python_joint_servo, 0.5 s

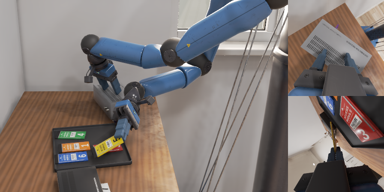R joints -33 16 71 69 -44 36, 507 239 76, 23 93 -29, -43 -17 -89, 6. L joints -28 46 48 27 -100 -102, 537 -142 87, -32 -33 -89, -72 69 0, 60. Torso joints 665. Camera 524 1318 660, -7 -92 -38, -100 7 3
right.servo_j([-0.577, 0.281, 1.243, 1.200, -0.776, 0.631])
right.gripper.move(0.006)
left.servo_j([-0.492, 0.795, 0.834, 0.470, -1.751, -1.787])
left.gripper.move(0.060)
torso.move(0.665)

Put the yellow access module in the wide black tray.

right.servo_j([-0.578, 0.304, 1.193, 1.239, -0.759, 0.637])
right.gripper.move(0.000)
left.servo_j([-0.492, 0.799, 0.768, 0.459, -1.697, -1.812])
torso.move(0.663)
